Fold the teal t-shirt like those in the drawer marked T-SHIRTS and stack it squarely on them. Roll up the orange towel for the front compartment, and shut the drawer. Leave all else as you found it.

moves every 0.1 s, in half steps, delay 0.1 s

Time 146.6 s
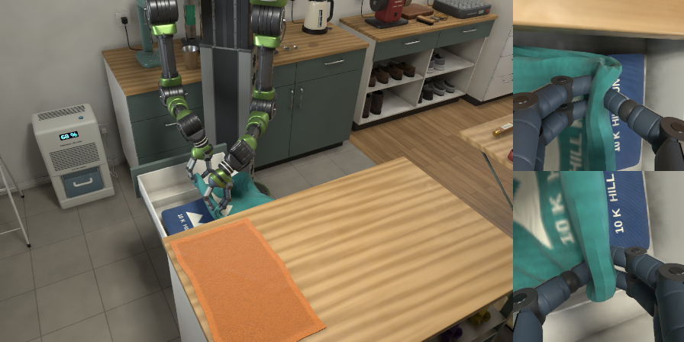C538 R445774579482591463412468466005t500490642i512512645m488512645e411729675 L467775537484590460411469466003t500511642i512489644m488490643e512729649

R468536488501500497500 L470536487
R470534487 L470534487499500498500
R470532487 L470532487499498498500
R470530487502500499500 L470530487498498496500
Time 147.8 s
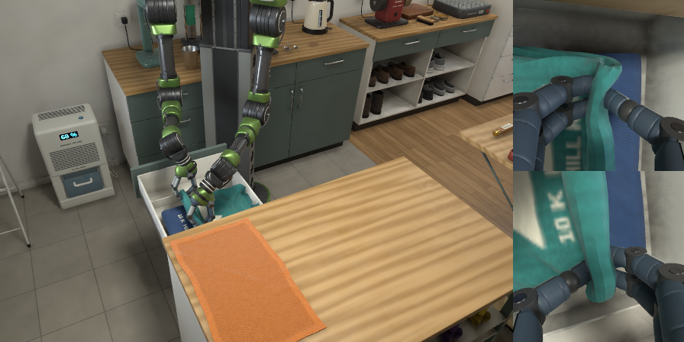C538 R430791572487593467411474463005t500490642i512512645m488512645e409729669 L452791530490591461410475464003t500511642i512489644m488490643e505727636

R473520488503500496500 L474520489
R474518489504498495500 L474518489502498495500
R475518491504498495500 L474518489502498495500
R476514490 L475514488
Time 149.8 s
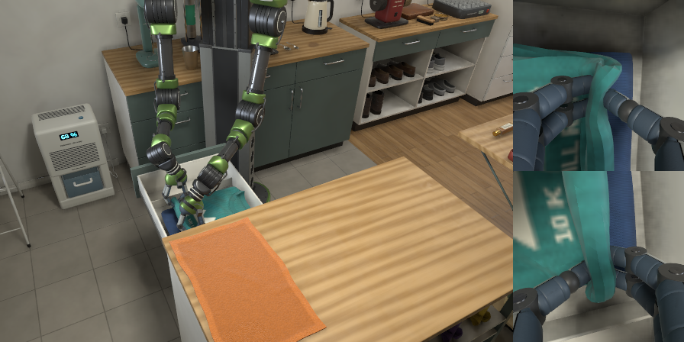C538 R422797568492596472410480461005t500490642i512512645m488512645e408727662 L444797525497592462410481461003t500510642i512489644m488490643e499723627

R485508497505498497500 L488510500499498494500
R485510497505498497500 L487510498499498494500
R486508496 L487508498
R486510499503500496500 L487508498499498494500
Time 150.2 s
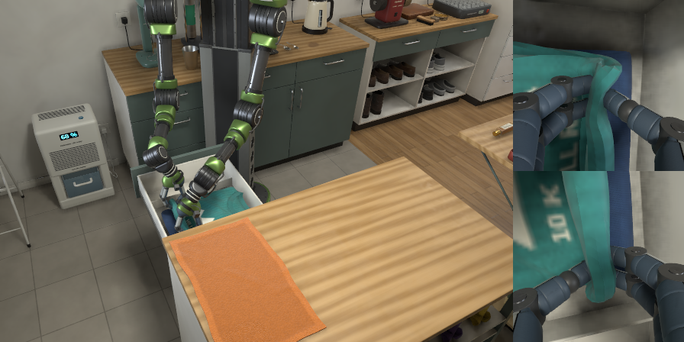C538 R420799567494596474410483459005t500490642i512512645m488512645e407727660 L442799525500592462410484460003t500510642i512489644m488490643e497722625

R486508499503500496500 L490510499
R486508499504500495500 L488510500499498494500
R486510496504498495500 L488510500
R487510498 L488508500500498496500
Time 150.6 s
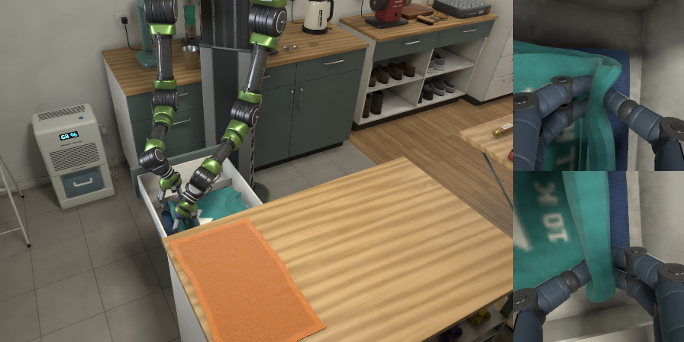C538 R418801567496597476410486459005t500490642i512512645m488512645e406726658 L440801524504592462410487459003t500510642i512489644m488490643e494721623

R490506499 L493506499498500496500
R494502501502500499500
Ri500480490
L501502502500500500500
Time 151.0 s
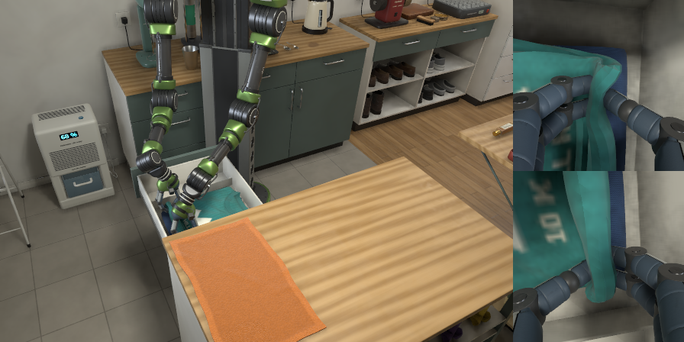C538 R416802566497597477410488458005t500490642i512512645m488512645e406725656 L439802524506592461409489459004t500511642i512489644m488490643e493720622

hold
hold
R504496503497500504500t500521489i500482492m500481492 L504496503497500504500t500479489i500517493m500515494
R507492505496502509500t500509497i500492497m500492497 L507492505497502506500t500491496i500507497m500505498
R511490508493502513500t500492503i500506501m500506501 L508490507493506513500t500508502i500493501m500492502
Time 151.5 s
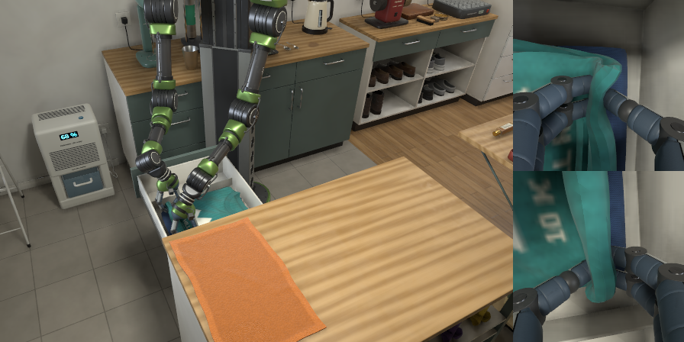C538 R416802566497597477410488458005t500490642i512512645m488512645e406725655 L439802524506592461409489459004t500511642i512489644m488490643e493720622

R511488508492504518500t500489504i500508502m500508502 L511490508491508516500t500511503i500490502m500489503
R511488508489504522500t500481503i500515501m500515501 L511490508488510520500t500518503i500483502m500482503
R510488506488506525500t500488502i500509501m500507501 L510488506487510523500t500511503i500491502m500487503
R507488505487506526500t500484500i500510500m500510500 L507488505488510525500t500510501i500490501m500483501
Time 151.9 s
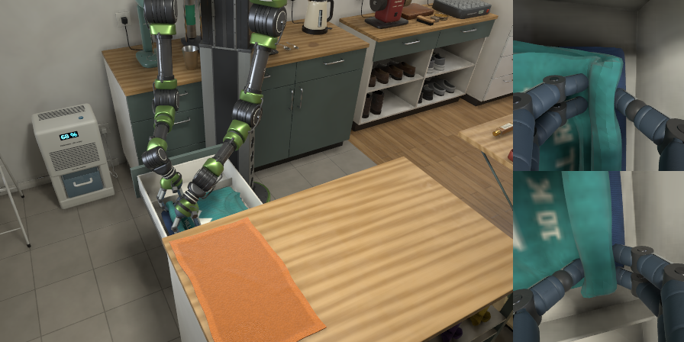C538 R417801567488596474411478460024t500479645i512520647m488520646e407727660 L440801525497590457409480463024t500521645i512480646m488481646e497722626

R505488504485506527500t500490500i500503500m500503500 L505488502487512526500t500504500i500496500
R503486501486506528500t500488500i500505500m500506500 L503488501485512527500t500504500i500494500m500487500
R503486501484506529500t500491499i500504500m500505500 L503488501486512528500t500503500m500490500
R503486501485506531500 L503488501484514529500t500503500
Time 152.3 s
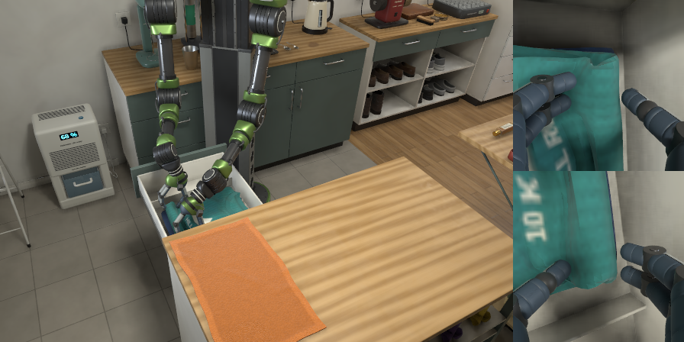C538 R418799567473590467414461466046t500465646i512528647m488528647e409728665 L441799525481586452411464471044t500530646i512471647m488466647e501724630

R501488502483506532500t500497500 L502486499485514531500i500498500m500495500
R500490500484506529500t500501500 L500488500484512529500m500497500
R500492500485506527500t500504501 L499488498485510527500m500499500
R500494500490504519500t500507500 L499492498489508517500m500501500
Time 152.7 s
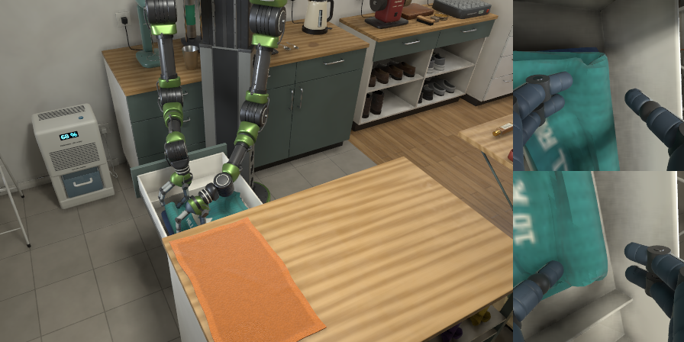C538 R417796567456581461422444473055t500459645i512531647m488532647e411728668 L441797525464577447417448481051t500533646i512469647m488461647e503725630

L499494498494504510500m500503500
R498498501t500504500 Lm500504500
Lm500505500
Lm500504500
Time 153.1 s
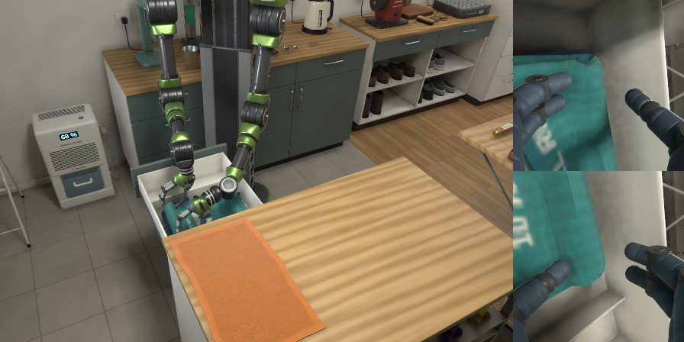C538 R417796567449575458426437477049t500466645i512532647m488532647e411729669 L440796525456571445421441486050t500533646i512468647m488463647e504724629

Lm500503500
R501498502 Lm500502500
hold
L499498503
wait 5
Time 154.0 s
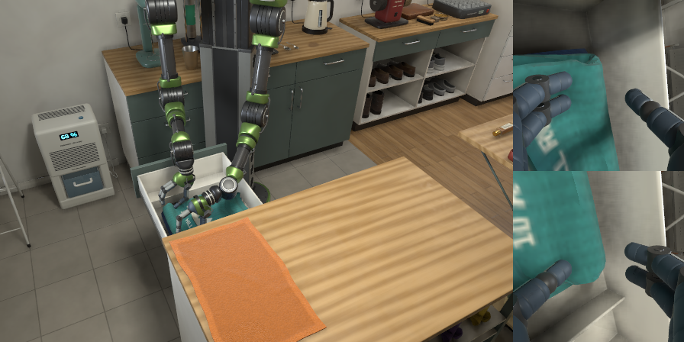C538 R417796567449575458426437477048t500467645i512532647m488532647e411729669 L440796525456571445421441486048t500533646i512468647m488468647e504725629

R504484503501500497500 L503486505501500497500
R506468503502500495500 L506472511504498495500
R505454504503498494500 L508458511505498493500
R503452505503498494500 L509452513503498494500
R501452506503498494500 L510448510502496495500
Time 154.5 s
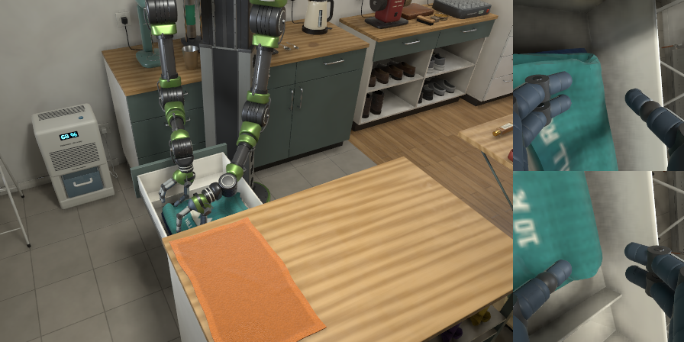C538 R418792567451577459425439476048t500467645i512532647m488532647e411729669 L441793526458573446420443485048t500533646i512468647m488468647e505726632

R499454507503498494500 L511446508502496495500
R498454508503498494500 L512442505500496496500
R496454509503498494500 L512438505499498494500
R494454510502496492500 L513438507499498494500
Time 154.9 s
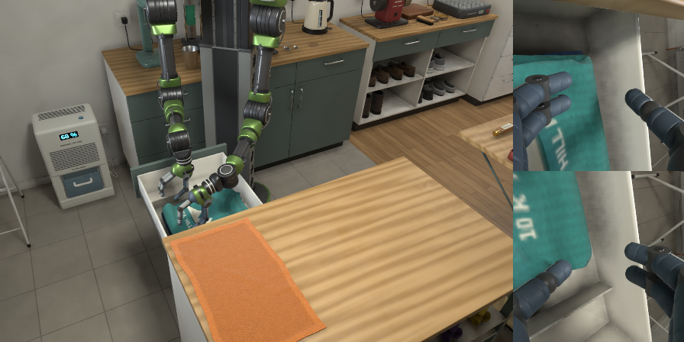C538 R418784568454579460423442474048t500467645i512532647m488532647e411729670 L443784527461575446418445483048t500533646i512468647m488468647e507727638

R491454509502496492500 L514438508499498494500
R485456510502496492500 L516438509499496494500
R482456510502496495500 L519440510501496493500
R479458511502494495500 L521442514501496493500
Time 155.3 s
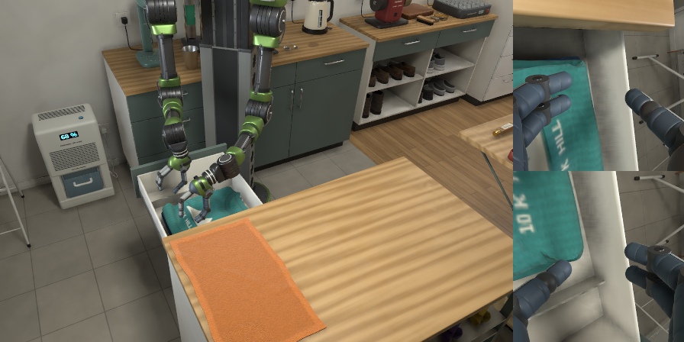C538 R417777569459582460421446471048t500467645i512532647m488532647e410729671 L445774528465576445416448482048t500533646i512468647m488468647e508728642

R475458513501494493500 L525442516502498492500
R471458514501494493500 L527446520502498492500
R469458515499494494500 L529448520504496491500
R466460514499492494500 L532452521505496488500
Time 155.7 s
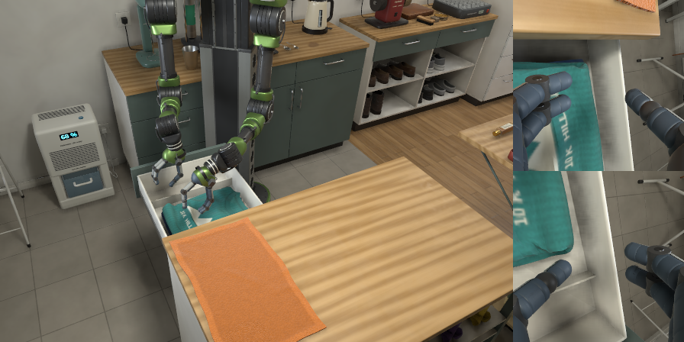C538 R413770571464584459420450468048t500467645i512532647m488532647e409729673 L449765530469578446414452480048t500533646i512468647m488468647e510729646

R465460515499492494500 L538454523507494487500
R463460516499492494500 L540456524508494486500
R462460518497490495500 L544458526510492485500
R459462520495490496500 L547462527510492485500
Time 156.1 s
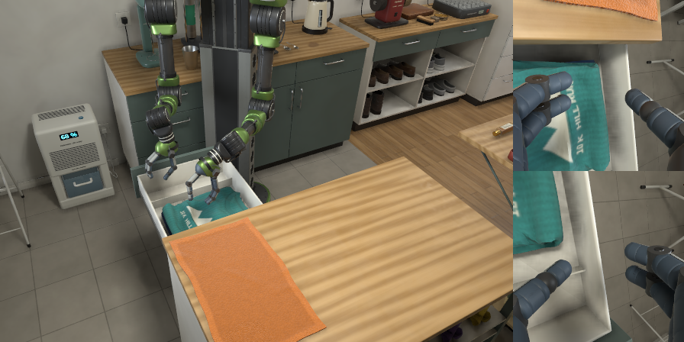C538 R407763573469585457419452465048t500467645i512532647m488532647e408729675 L455757534476582448412459476048t500533646i512468647m488468647e511729649

R457462521494490494500 L552466529511490483500
R457462521494490494500 L556468531513490482500
R460464522494490494500 L556470531515490481500
R471474518 L542478523510492485500
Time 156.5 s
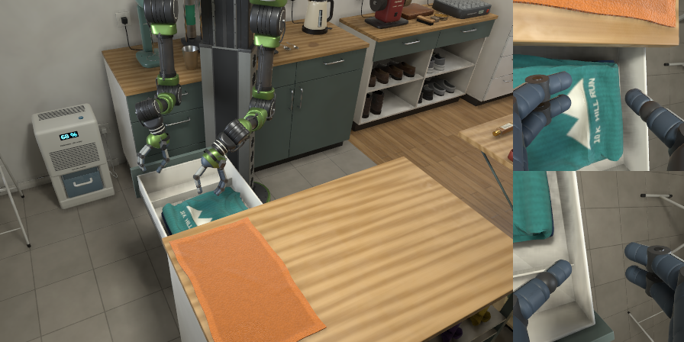C538 R401757576475584453420454461048t500467645i512532647m488532647e407730677 L464751538487587452410469469048t500533646i512468647m488468647e512730650

hold
hold
hold
hold
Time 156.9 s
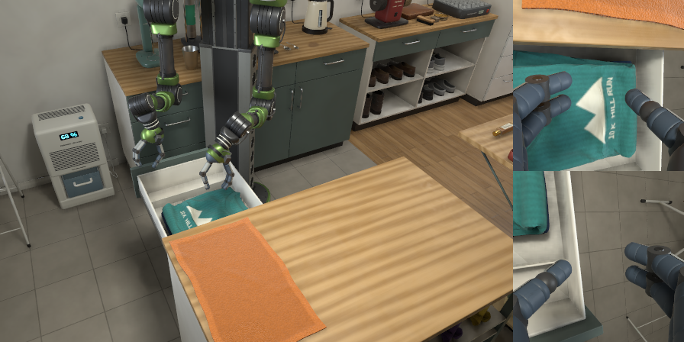C538 R397754578478584451420455460048t500467645i512532647m488532647e406730679 L469749541494589456409476465048t500533646i512468647m488468647e512730651

R494496522496490509500i500499500
R489494542492480518500t500506499i500495499m500495499
R486492562490474524500t500503500i500496500m500497500
R486492567491472525500t500508499i500494499m500494499
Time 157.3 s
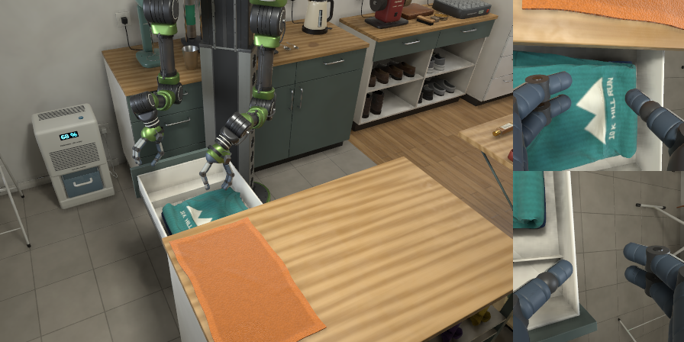C538 R396753582476581447426449456043t500469645i512529646m488530646e407730682 L469749541494589456409476465048t500533646i512468647m488468647e512730651

R489496568494472526500t500517495i500486497m500486497
R490498565496472525500t500504500i500497500m500496500
R492502564496472523500t500505500i500496500m500496500
R494504565498474522500t500508498i500492498m500493499
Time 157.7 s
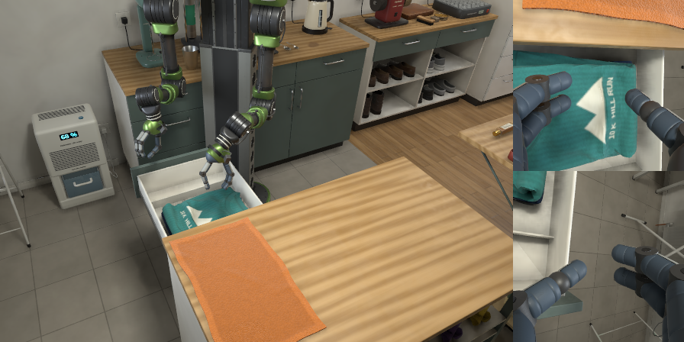C538 R394752593474576440442438447025t500479643i512521645m488522645e409729696 L469749541494589456409476465048t500533646i512468647m488468647e512730651

R496506564500474521500t500500501i500499500m500499500
R500508562501476518500t500506499i500494499m500494499
R501510561502476517500t500497502i500502501m500502501
R503514560503476514500t500505499i500496500m500496500
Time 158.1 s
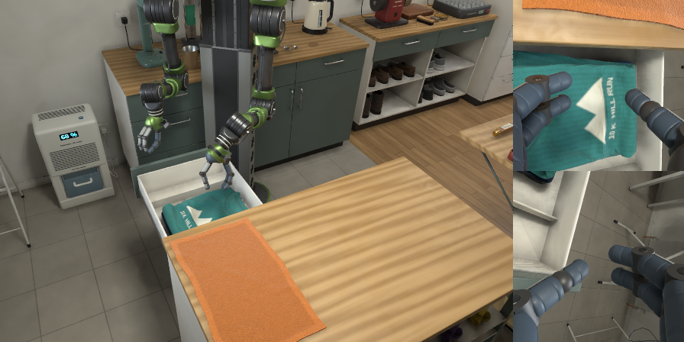C538 R393754603475572436458432440016t500484643i512517645m488518645e410727709 L469749541494589456409476465048t500533646i512468647m488468647e512730651

R505516559505476513500t500498501i500502501m500502501
R508518560506478511500t500507498i500495499m500495499
R509520559505480509500t500498502i500500501m500500501
R511522558507480508500t500503500i500497500m500497500
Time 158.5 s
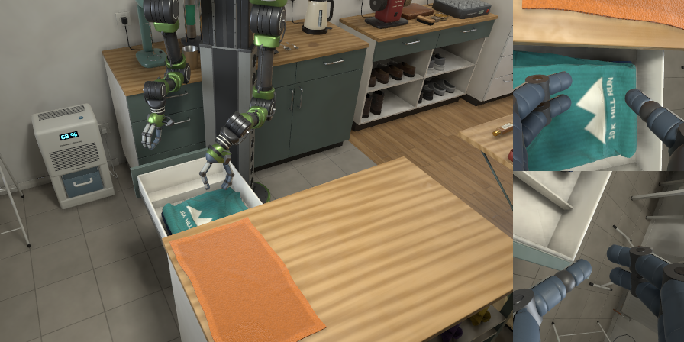C538 R394756613478572435472431433012t500486643i512515645m488516645e412723720 L469749541494589456409476465048t500533646i512468647m488468647e512730651

R513524557506480506500t500512495i500490497m500490497
R517526557506482503500t500502501i500497501m500497501
R520532557505482502500t500500502i500499501m500498501
R524538557503482501500t500497504i500500502m500500502
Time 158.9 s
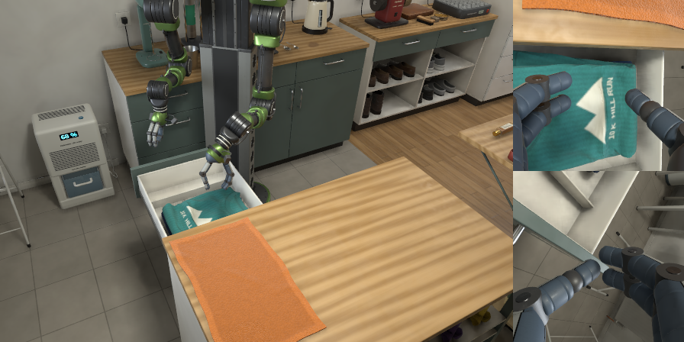C538 R396761622483574435481433428002t500491643i512510645m488511645e413718729 L469749541494589456409476465048t500533646i512468647m488468647e512730650

R525546555503480501500t500502502i500497501m500497501
R526550552500480500500t500504501m500496501
R522552545500484500500t500505500i500496500m500495500
R519550535497488499500i500495500m500495500
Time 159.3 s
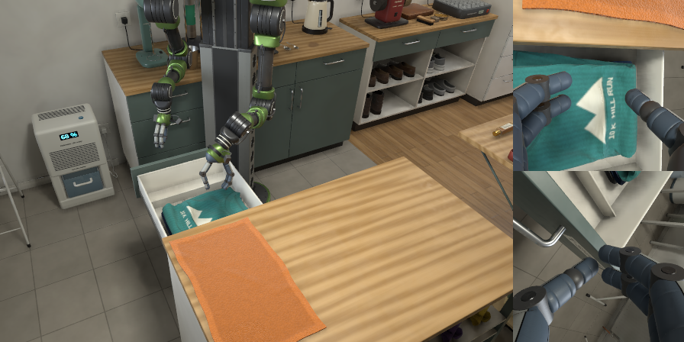C538 R401768630490575434490434426000t500492646i512508647m488509647e412712739 L469749541494589456409476465048t500533646i512468647m488468647e512730650

R513548520t500512494i500491496m500491496
R508546507500496500500t500523486i500482491m500483491
R502546492500498500500t500530479i500476486m500476486
R499546482t500522485i500481490m500481490
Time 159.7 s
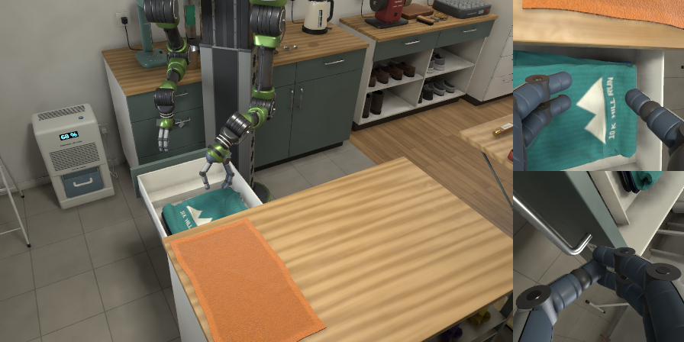C538 R403777634493574433493433426000t500499643i512503645m488503645e411709743 L469749541494589456409476465048t500533646i512468647m488468647e512730651

R499534485t500514492i500487494m500487494
R500518491t500506496i500494497m500494497
Rt500500499i500499500m500499500
Rt500495502i500504501m500504501
